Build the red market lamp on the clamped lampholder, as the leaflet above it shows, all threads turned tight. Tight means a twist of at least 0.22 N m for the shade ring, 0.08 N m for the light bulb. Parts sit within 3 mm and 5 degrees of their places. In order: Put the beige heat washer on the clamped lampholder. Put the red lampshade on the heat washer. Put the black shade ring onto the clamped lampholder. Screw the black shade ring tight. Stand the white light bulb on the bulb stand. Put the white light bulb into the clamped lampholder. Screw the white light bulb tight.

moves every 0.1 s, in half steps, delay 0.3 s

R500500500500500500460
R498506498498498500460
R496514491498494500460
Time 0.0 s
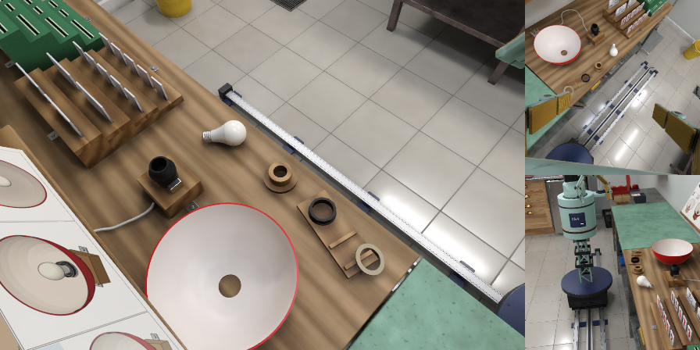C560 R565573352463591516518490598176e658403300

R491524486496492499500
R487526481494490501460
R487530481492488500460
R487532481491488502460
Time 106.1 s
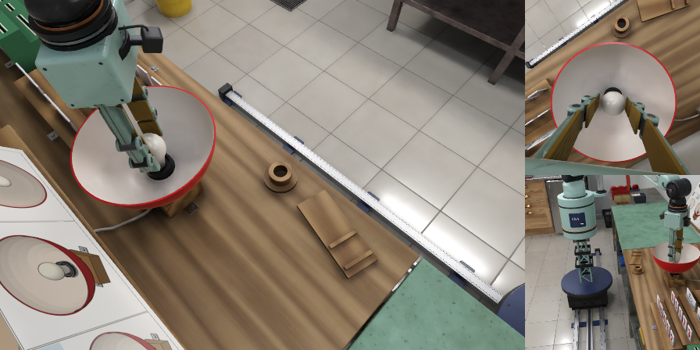C560 R442627343500600500523500403063e553514313

R500500500500414500500
R500500500500414500500
R500500500500412500500
R500500500500412500500
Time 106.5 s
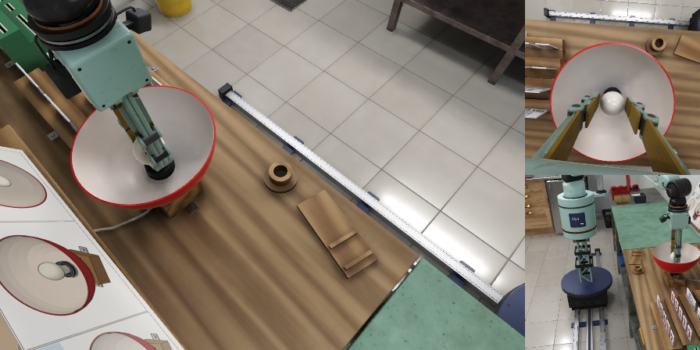C560 R442627343500600500576500435063e552514313

R500500500500414500500
R500500500500414500500
R500500500500414500500
R500500500500412500500
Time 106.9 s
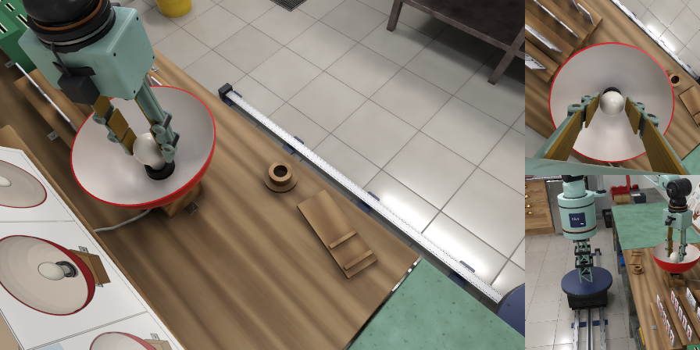C560 R442627343500600500600500492063e552515313

R500500500500412500500
R500500500500414500500
R500500500500420500500
R500498500500448502500
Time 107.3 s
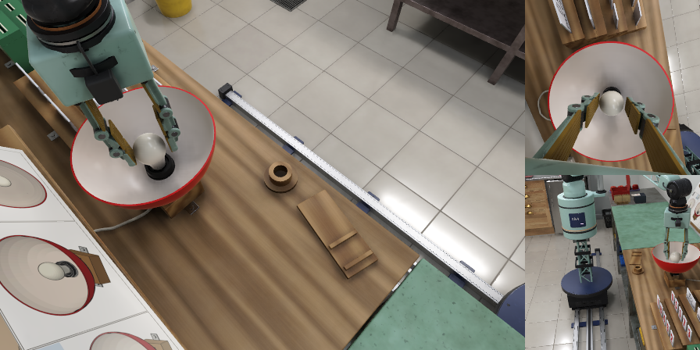C560 R442627343500600500586500552063e552515313

R500500500500480500500
R500500500500498500500
R500502500
hold
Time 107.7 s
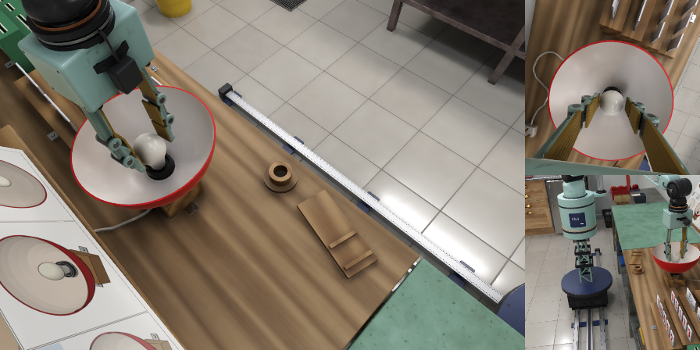C560 R442627343500600500553500585063e552514313

R500500500500500500487
hold
R500500500500504500500
R502500502500516500500
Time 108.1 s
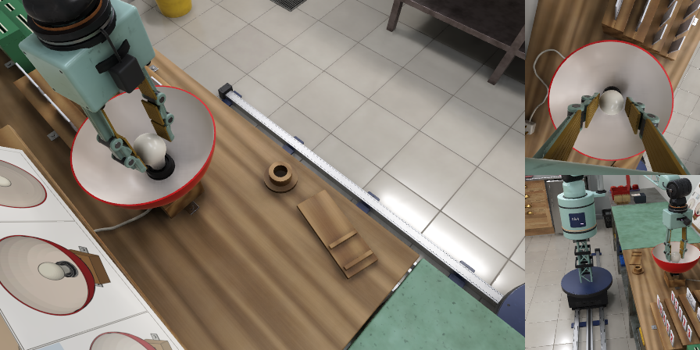C560 R442627343500600500553500584063e552514313

R502500502500532500500
R502500502500556500500
R502500502500576500500
R502500502500584500500
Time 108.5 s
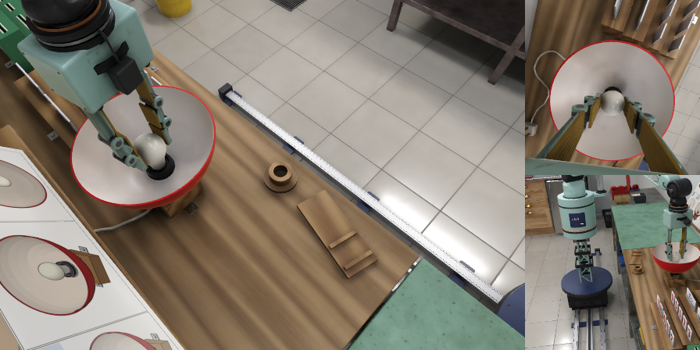C560 R442627343500600500559500581052e552514313

R502500502500586500500
R502500502500586500500
R502500502500586500500
R502500502500586500500
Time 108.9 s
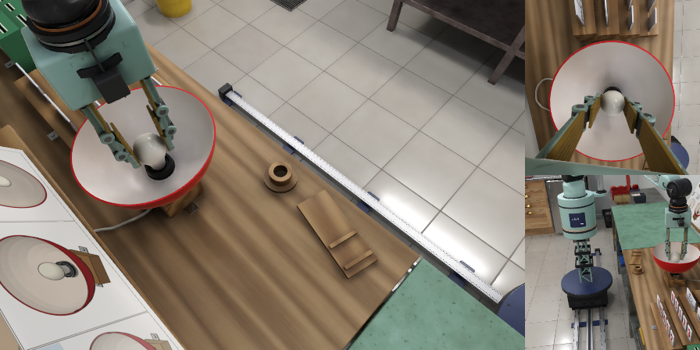C560 R442627343500600500591500541052e552514313

R503500505500586500500
R503500505500586500500
R504500503500586498500
R504500503500586498500
